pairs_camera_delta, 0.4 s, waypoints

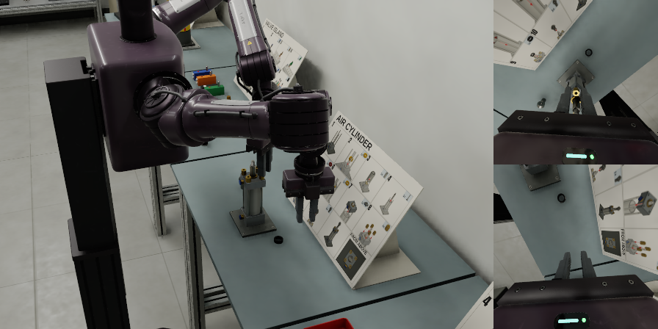R 139 122 1331, 0 86 52, 99 -8 13, 19. L 46 12 1489, 0 86 52, -52 44 -73, 18. Base. Camera 966, 0 -86 -52

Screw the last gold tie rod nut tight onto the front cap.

R: position x=+0 y=+0 z=+0 | L: position x=+0 y=+0 z=-1 rotation rx=-0.1 ry=-46.1 rz=-27.8 | base forward=+0 left=+0 turn_left=+0.0
